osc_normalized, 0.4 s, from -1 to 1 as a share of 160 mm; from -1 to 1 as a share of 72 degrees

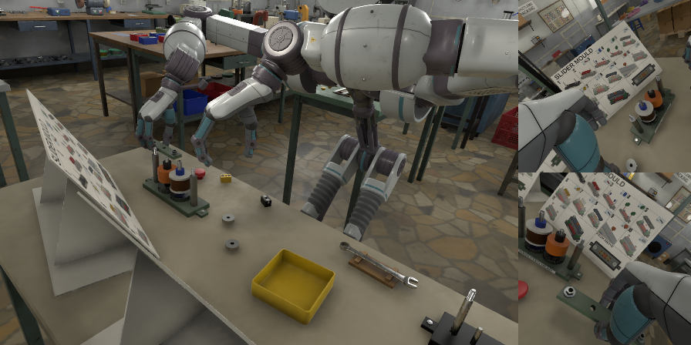R 600 -351 62, 0 0 -100, 100 0 0, 24, tips 22 35 153, 30 79 155, 6 80 155. L 661 20 184, 0 1 -100, -90 43 1, 76, tips 21 -10 153, 30 -106 155, 6 -106 155. Base. Camera 1151 532 514, -67 -57 -47, -67 74 7

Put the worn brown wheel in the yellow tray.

[0.002, 0.000, -0.004, 0.000, 0.000, 0.000, 0.84, 0.000, 0.000, 0.000, 0.000, 0.000, 0.000, 0.000, 0.000, 0.000, 0.134, -0.545, -0.096, -0.002, -0.003, 0.176, -0.28, 0.000, 0.000, 0.000, 0.000, 0.000, 0.000, 0.000, 0.000, 0.000, 0.000, 0.000, 0.000]
